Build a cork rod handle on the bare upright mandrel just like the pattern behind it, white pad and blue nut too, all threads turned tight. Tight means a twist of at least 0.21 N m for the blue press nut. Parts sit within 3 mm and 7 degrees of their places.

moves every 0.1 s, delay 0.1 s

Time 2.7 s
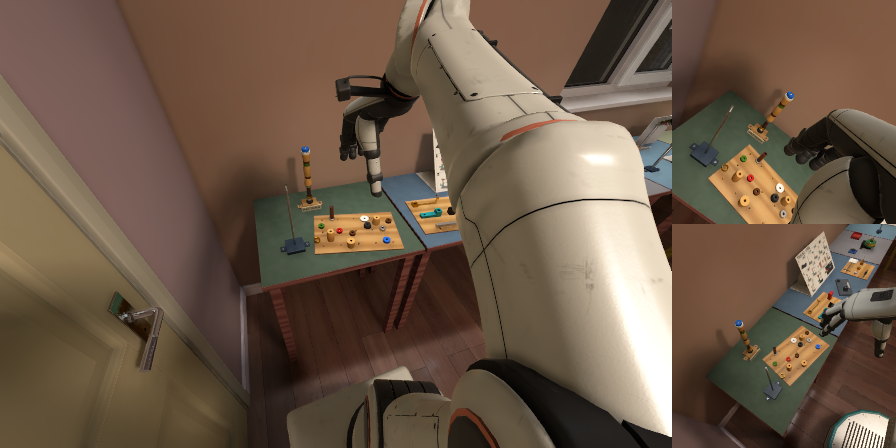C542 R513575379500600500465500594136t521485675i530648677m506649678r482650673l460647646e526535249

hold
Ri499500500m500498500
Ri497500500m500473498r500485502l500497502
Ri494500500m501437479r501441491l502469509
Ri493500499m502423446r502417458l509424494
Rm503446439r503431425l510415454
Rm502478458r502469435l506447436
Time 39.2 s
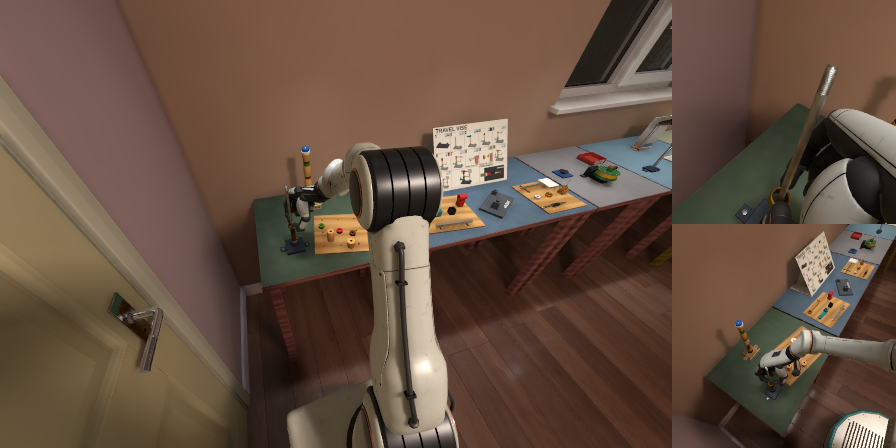C542 R460656419469593479446501584007t524545654i525584657m509563594r486560584l470558576e518547318

R501505499
R501504499
R500502499
hold
hold
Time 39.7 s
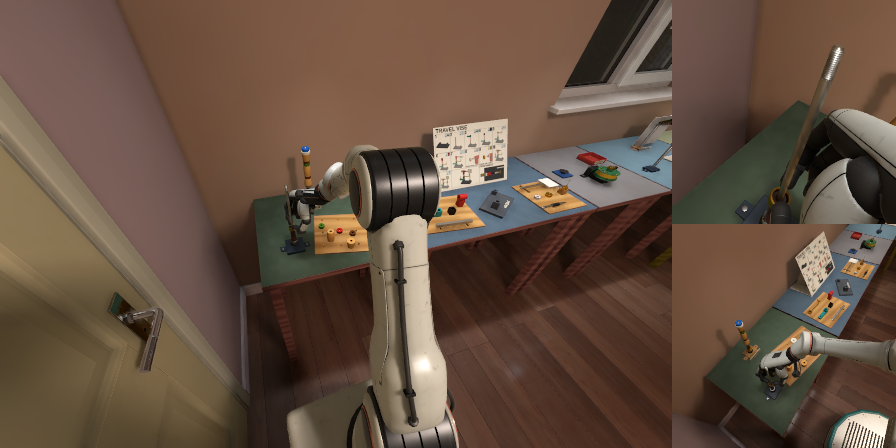C542 R460659419469593479446501584007t524545654i525584657m509563594r486560584l470558576e518547319

R500503499
R500509500
R501516500
R501520499
R501519499t501504499
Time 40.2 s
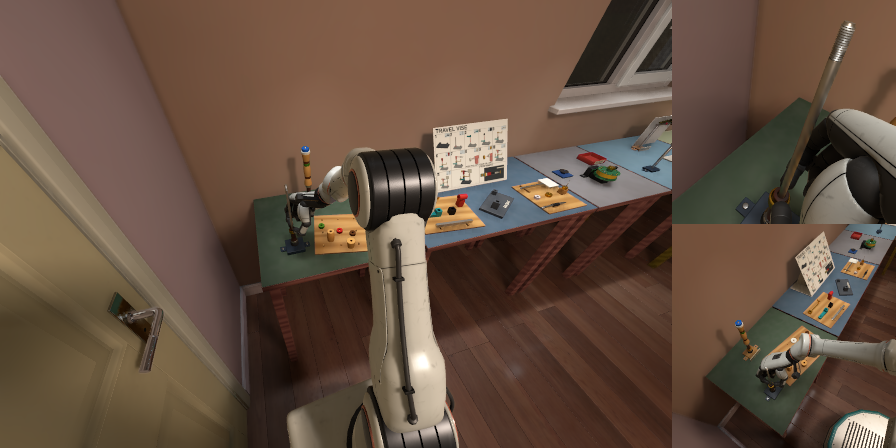C542 R460663419469593479446501584007t524545654i525584657m509563594r486560584l470558576e518549321

R500516499
R500511499
R500508499t501503499
hold
hold
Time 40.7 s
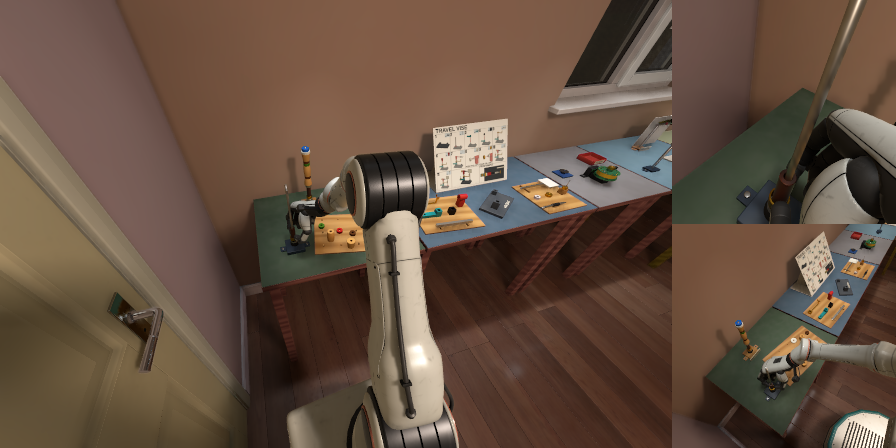C542 R460671419469593479446501584007t524545655i525584657m509563594r486560584l470558576e517552325

hold
R501500499t500502499i500498499
Rt499500500i500499500
R501500500t500499500i500501500
R502499501t500498500i500502500
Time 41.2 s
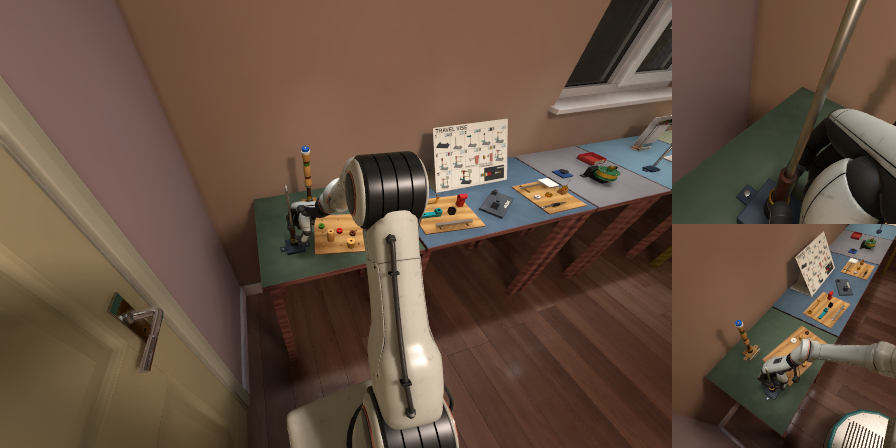C542 R460671419468593479447501585007t524545655i525584657m509563594r486560584l470558576e517552325

R506496503t501497500i500503500
R512493506t500494500i499508500m500499505r500499503l500499502
R521488511500502500500t500497500m500499508r500500504
R528485515500505499500m500500508r499501505l500499502
R534482518500510499500m499500505r500500503l500499502
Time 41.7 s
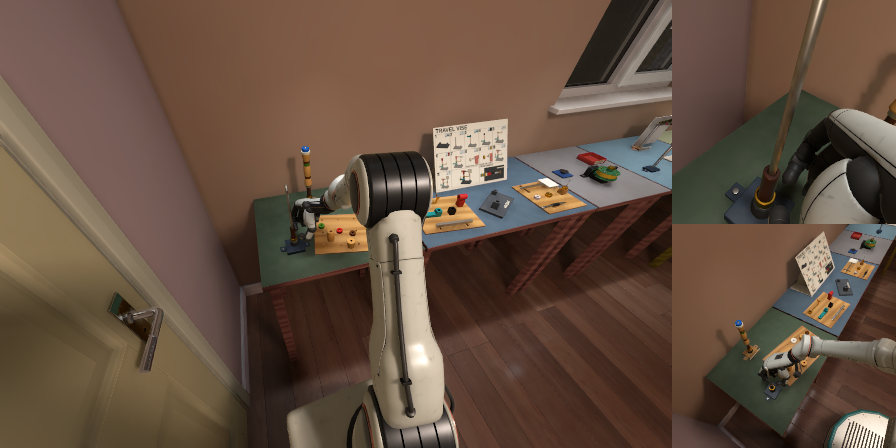C542 R465669422468593480447501585015t524540655i525592657m509562599r486559587l469557578e519552325

R537482519500514498500m499500503r500500503l500500502
R537485516500516497500i500499499l500500502
R536489513500517496500r500499502l501500502
R535493509500517496500m500500501r500499502l501500502
R534496507500517496500l501500502
